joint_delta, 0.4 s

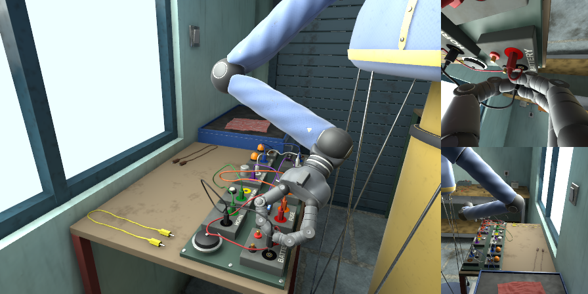R joints 50 14 -135 118 82 -66 -77, 446 141 74, 66 41 -63, -64 75 -17, 0, tips 0 -10 159, 15 0 158, -15 18 162. Torso joints 929. Base. Camera 600 581 453, -10 -93 -36, -99 10 1

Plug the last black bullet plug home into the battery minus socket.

R490534565514343446560500t500512492i500495496m500484492 B500500500
